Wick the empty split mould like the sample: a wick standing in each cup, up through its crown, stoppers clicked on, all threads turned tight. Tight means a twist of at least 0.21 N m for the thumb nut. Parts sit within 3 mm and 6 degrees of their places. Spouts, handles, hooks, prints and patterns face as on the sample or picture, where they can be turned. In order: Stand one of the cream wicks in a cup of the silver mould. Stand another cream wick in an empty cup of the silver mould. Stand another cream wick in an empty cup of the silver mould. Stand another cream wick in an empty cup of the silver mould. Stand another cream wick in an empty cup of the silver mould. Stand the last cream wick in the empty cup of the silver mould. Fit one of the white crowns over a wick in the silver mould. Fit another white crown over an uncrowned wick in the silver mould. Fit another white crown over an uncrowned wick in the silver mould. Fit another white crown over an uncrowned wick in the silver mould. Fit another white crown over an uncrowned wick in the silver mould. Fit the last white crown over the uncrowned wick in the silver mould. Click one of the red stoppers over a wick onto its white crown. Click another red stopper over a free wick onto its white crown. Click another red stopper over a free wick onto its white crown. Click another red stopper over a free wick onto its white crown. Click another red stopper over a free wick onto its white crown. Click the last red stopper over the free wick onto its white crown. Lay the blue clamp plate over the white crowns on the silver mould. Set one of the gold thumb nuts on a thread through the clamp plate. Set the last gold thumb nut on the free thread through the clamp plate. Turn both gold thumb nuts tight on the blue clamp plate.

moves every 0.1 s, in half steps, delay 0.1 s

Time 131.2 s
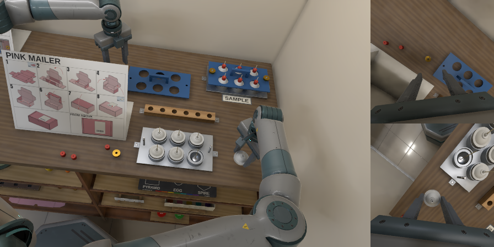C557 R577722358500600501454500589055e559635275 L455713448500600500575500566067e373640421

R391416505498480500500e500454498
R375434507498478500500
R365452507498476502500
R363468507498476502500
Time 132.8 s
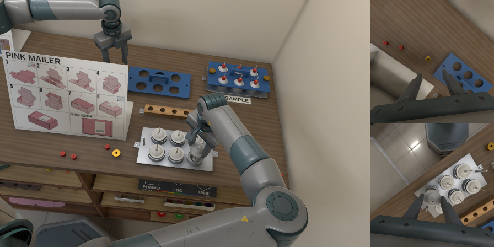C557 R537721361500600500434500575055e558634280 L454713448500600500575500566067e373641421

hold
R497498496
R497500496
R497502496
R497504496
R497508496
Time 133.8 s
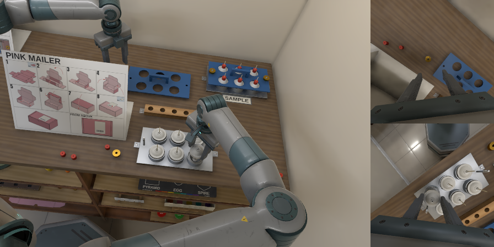C557 R537723360500600500434500575055e558635280 L454713448500600500575500566067e373641421

R498506500
hold
hold
hold
R498512498
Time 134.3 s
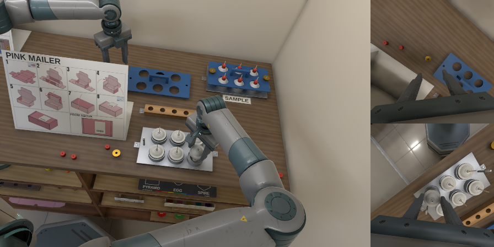C557 R537724360500600500434500575055e558636280 L454713448500600500575500566067e373641421

R500526498
R500540498
R498544498
R498540498
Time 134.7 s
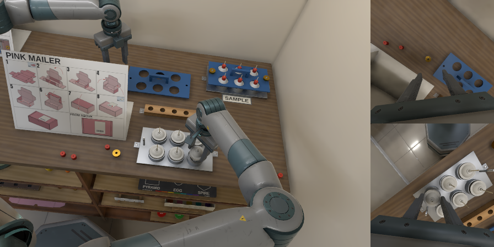C557 R537728360500600500434500575055e558637280 L454713448500600500575500566067e373641421

R498530498
hold
R498508498500500500512
hold
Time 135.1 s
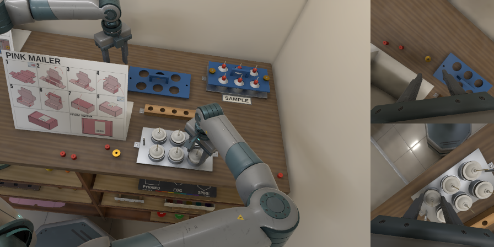C557 R537733360500600500434500575055e557641281 L454713448500600500575500566067e373641421

hold
hold
R498494498
R498484498
R498466498
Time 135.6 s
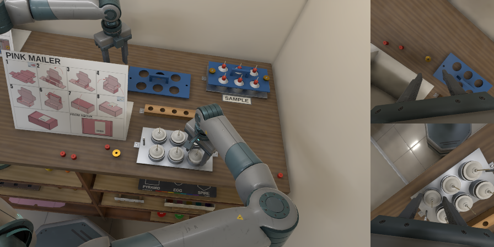C557 R537734360500600500434500575067e557641281 L454713448500600500575500566067e373641421

R498434498
R498406498
R490392500500496500500e504446497
R476394501500492500461e499444504
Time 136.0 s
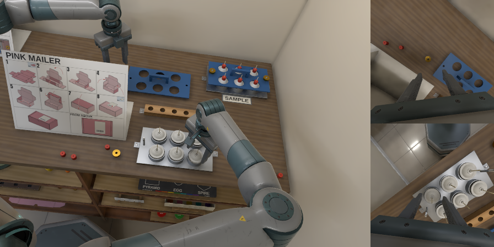C557 R537724361500600500434500575067e558635280 L454713448500600500575500566067e373640421

R444416503500480500500
R408444508498468500500
R382472509498458500500
R366492512498452500500
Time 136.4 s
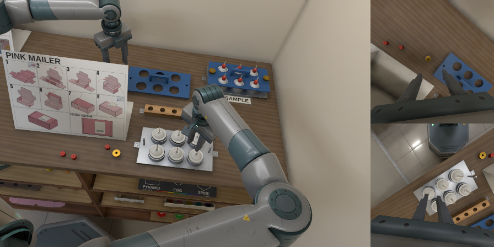C557 R528711361500600500426500567028e557629284 L454713448500600500575500566067e373641421

R362504511500450500500
R358510512500450500500
R358512512500450502500e458506588
R358514512500450502500
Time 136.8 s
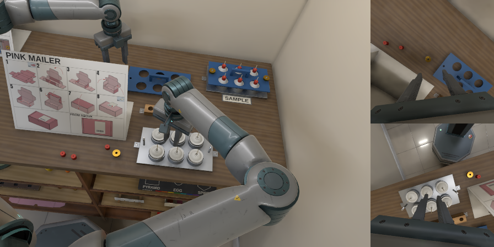C557 R507712364500600500411500545028e552630295 L454713448500600500575500566067e373641421

R358514512500450502500
R358512512500450500500
R358512512500450500500
R358514512500450500500
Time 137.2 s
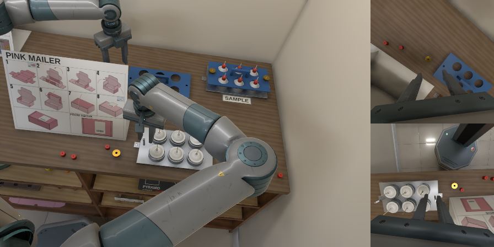C557 R487714366500600500402500522028e546630306 L454713448500600500575500566067e373641421

R360524512500450502500
R365538510500452502500
R385560509500458502500
R409578506500468502500
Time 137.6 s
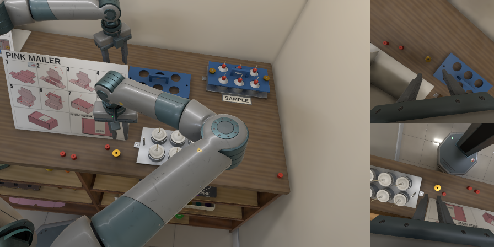C557 R463719368500600500400500492028e531635325 L454713448500600500575500566067e373641421

R444576503500480500500e456552537
R469562500e475538519
R487538498
hold
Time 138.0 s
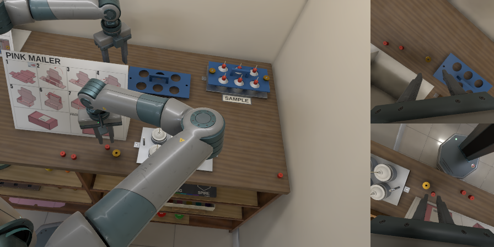C557 R453730369500600499402500481028e525642330 L454713448500600500575500566067e373641421

R499506496
hold
hold
hold
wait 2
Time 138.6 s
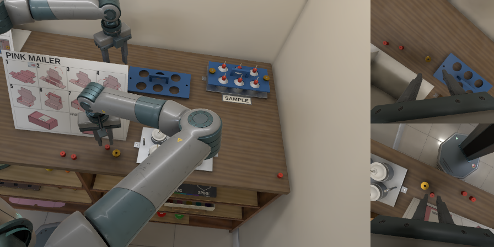C557 R453732369500600499402500480028e525642330 L454713448500600500575500566067e373641421

hold
R504498497
hold
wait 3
R500512498
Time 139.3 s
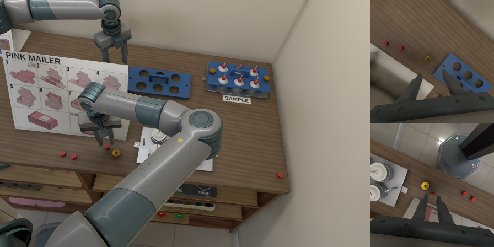C557 R454732369500600499402500480028e525642330 L454713448500600500575500566067e373641421

R500526498
R500540500
R500548500
R500546500
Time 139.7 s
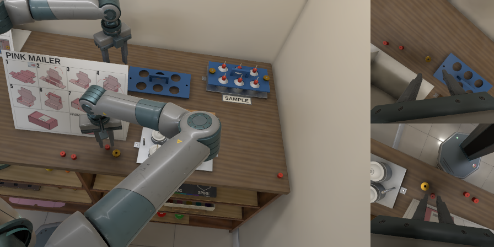C557 R454737369500600499402500481028e525646330 L454713448500600500575500566067e373641421

R500538498
R500524498
hold
hold
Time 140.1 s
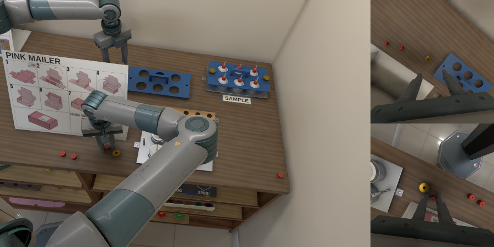C557 R454742369500600499402500480028e524649330 L454713448500600500575500566067e373641421

hold
R500498498500498502472
hold
hold
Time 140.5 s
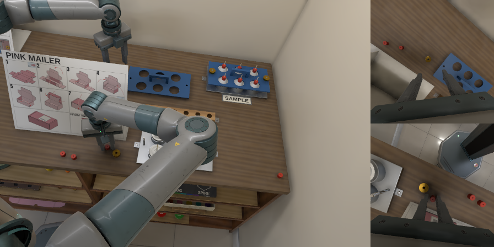C557 R453742369500600499402500480016e524650330 L454713448500600500575500566067e373641421

R502498498502500500500
R502496498
R501486496
R502470498
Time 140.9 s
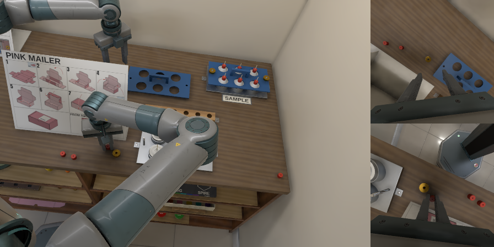C557 R454742369500600500402500480016e524649329 L454713448500600500575500566067e373641421

R509440496
R522414496
R545398491
R569396488
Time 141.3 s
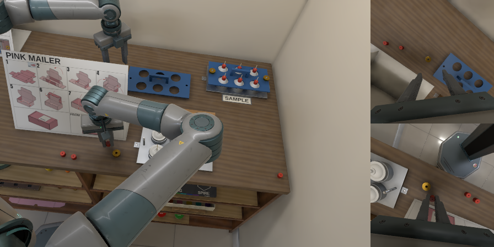C557 R456731369500600501402500480016e528642328 L454713448500600500575500566067e373641421

R595406483498500500500
R613420482
R624434479
R630444478
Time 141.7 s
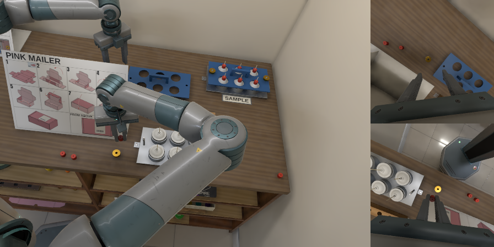C557 R470718367500600500402500480016e536634320 L454713448500600500575500566067e373641421

R633454480e563466408
R631464480
R615486481
R593508484
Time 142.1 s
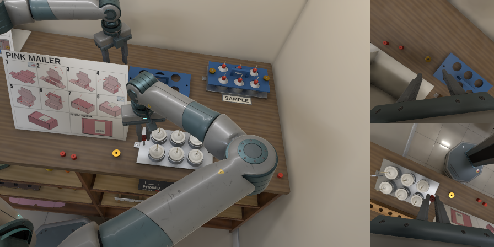C557 R493711364499600500402499480016e549628302 L454713448500600500575500566067e373641421

R559526490
R531534494
R512526498
hold
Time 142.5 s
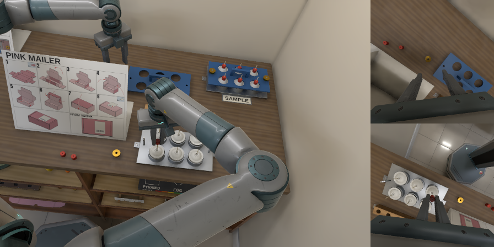C557 R501715363499600499402499480016e551630297 L454713448500600500575500566067e373641421

hold
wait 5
R498498498
R496498499
hold
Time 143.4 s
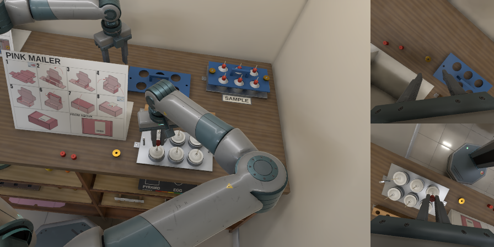C557 R501717363500600500402500480016e551631297 L454713448500600500575500566067e373641421

hold
hold
hold
R498508498
R498522498
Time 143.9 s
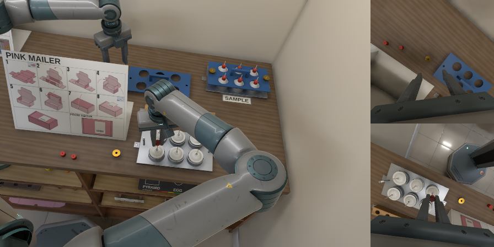C557 R500717363500600500402500480016e551631297 L454713448500600500575500566067e373641421

R498542498
R500556498
R500554498
R500546498
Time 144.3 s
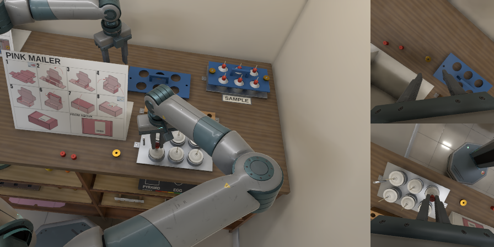C557 R500723363500600499402500480016e551634298 L454713448500600500575500566067e373641421

R497536496
R497530496
R499526496
R499526496
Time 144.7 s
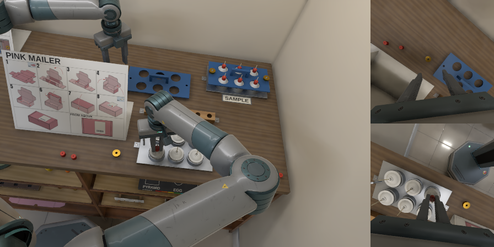C557 R500728363500600500402500480016e550638298 L454713448500600500575500566067e373641421

R499528496e497512505
hold
hold
hold
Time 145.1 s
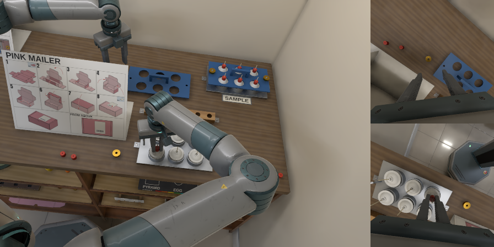C557 R500728363500600500402500480016e550638299 L454713448500600500575500566067e374641421

hold
R499518496
R499512496
R499506496
R499502496
R497500496
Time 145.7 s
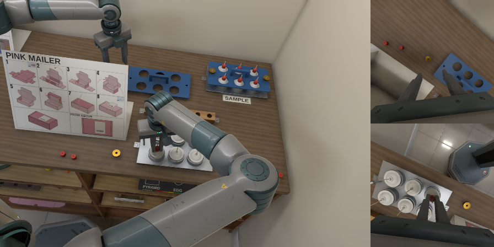C557 R500728363500600500402500480016e550638299 L454713448500600500575500566067e374641421

R497500496500500500514
hold
hold
hold
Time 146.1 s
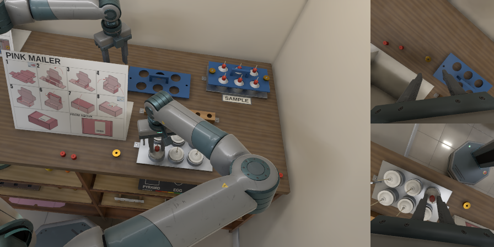C557 R500729363500600500402500480030e550638299 L454713448500600500575500566067e373641421

R500494498
R500484498
R500466498
R498436498
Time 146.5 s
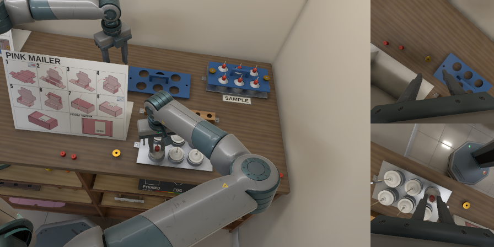C557 R500727363500600500402500480030e550637298 L454713448500600500575500566067e373640421

R493412497500502500500
R471410496500504500500
R442426493500506500497
R402456491500510500500e470472553
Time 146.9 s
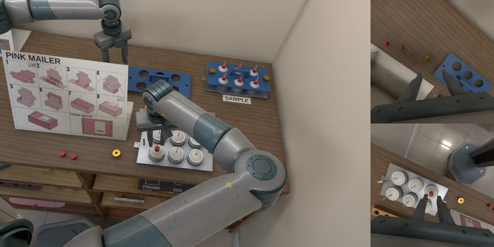C557 R497714363500600500402500481027e550630299 L454713448500600500575500566067e373641421

R376482490500512500500
R357504488500514500500
R348518485500514500500
R346524484500514500500
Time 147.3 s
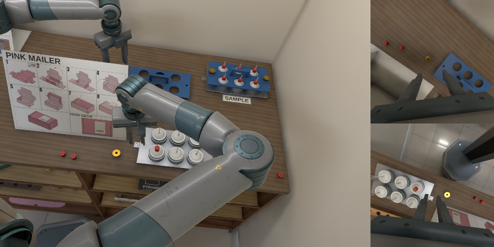C557 R476713361500600500401500488027e543629311 L454713448500600500575500566067e373641421

R346526486500514500500
R346524486500514502500
R346526486500516502500
R348528483500516502500
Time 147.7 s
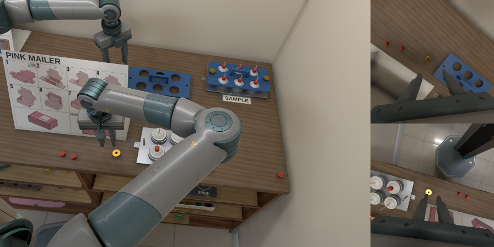C557 R452717360501600500400501496027e528633327 L454713448500600500575500566067e373641421

R352534485500514502500e387536588
R365548486500514502500e392546574
R383560487500512502500
R418562490
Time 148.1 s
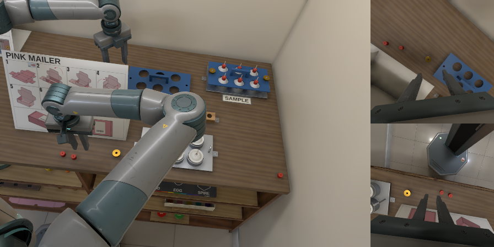C557 R430724358500600500400500504027e511640340 L454713448500600500575500566067e373641421

R453554491
R479534496
R493518497
R497506496500500500500
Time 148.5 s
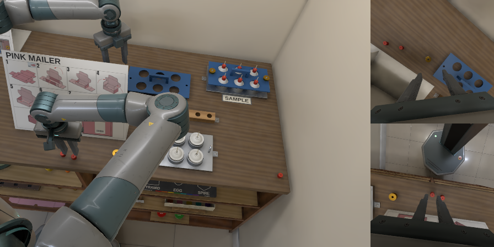C557 R424731357500600500400500506027e506646343 L454713448500600500575500566067e374641421

hold
hold
R502498498
hold
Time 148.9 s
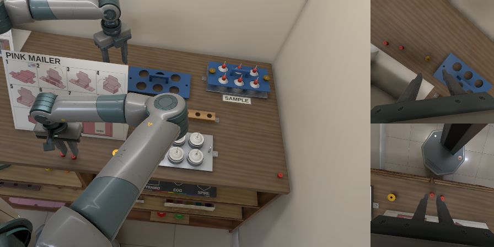C557 R424732357500600500400500506027e505646343 L454713448500600500575500566067e373641421

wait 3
R502498498
hold
hold
R502512498
R502526498
